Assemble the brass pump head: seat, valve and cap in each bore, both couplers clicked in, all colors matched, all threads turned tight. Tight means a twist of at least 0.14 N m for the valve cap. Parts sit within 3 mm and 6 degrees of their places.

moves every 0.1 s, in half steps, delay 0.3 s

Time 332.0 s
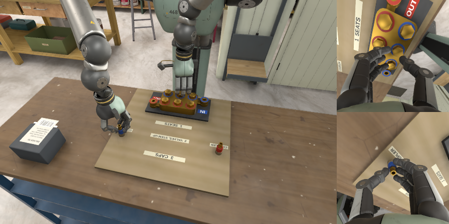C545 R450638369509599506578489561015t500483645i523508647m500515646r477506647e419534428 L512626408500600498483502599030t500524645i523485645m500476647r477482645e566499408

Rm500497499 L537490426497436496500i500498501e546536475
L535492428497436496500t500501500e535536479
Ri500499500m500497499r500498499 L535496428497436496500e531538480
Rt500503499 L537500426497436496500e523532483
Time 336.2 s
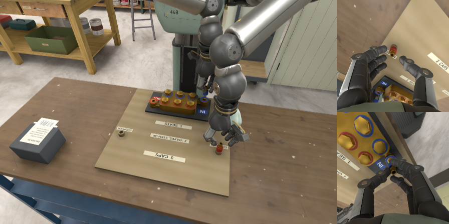C545 R533624408507599508568489573009t500487644i523502645m500514647r477499645e460527418 L539631349509599503406510468029t500524645i523479647m500478647r477479646e584528392

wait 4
R500508502 L501512504
R500518502 L505524505
R500520502 L505528505
R498516502 L503524504
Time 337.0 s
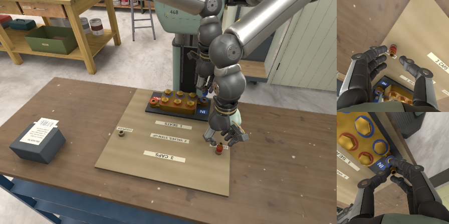C545 R533624408507599508568489573009t500487644i523502645m500514647r477499645e460528418 L539631349509599503406510468029t500524645i523479647m500478647r477479646e584529391

R499514504 L501516504
R499512504 L498508502
R499508504
R498502502
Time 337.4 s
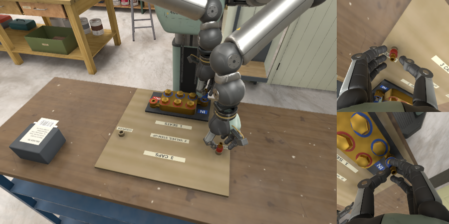C545 R534628407507599508568489573009t500487644i523502645m500514647r477499645e461531417 L540637349510599504406510468029t500524645i523479647m500478647r477479646e584532391

hold
hold
hold
R498506502e502500500
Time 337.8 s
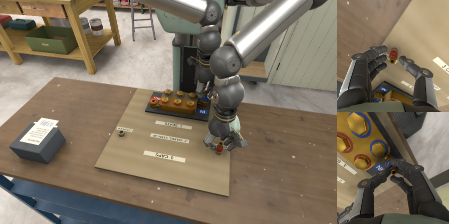C545 R534630408507599508568489573009t500487644i523502645m500514647r477499645e461531417 L540638349510599503406510468029t500524645i523479647m500478647r477479646e584532390

R498514502t500504499m500491497e504504499 L499498504
R498516502
R499516504
R499520504
